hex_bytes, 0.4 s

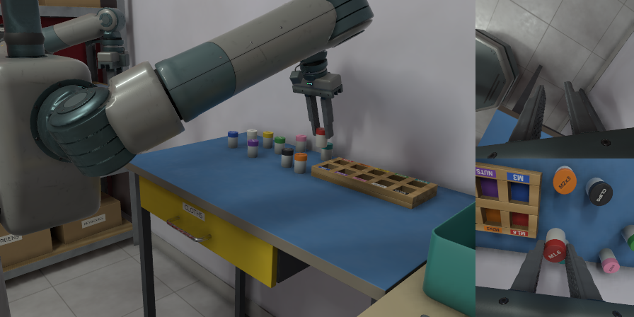R 238 277 1123, 23 95 20, -66 0 75, 32. L -386 249 1345, 0 100 0, 16 0 99, 30. Base. Camera 1155, 0 30 95, 100 -1 0

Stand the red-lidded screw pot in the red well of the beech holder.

83954B8918127FE7F8C5B800800800800800800C3F800800800
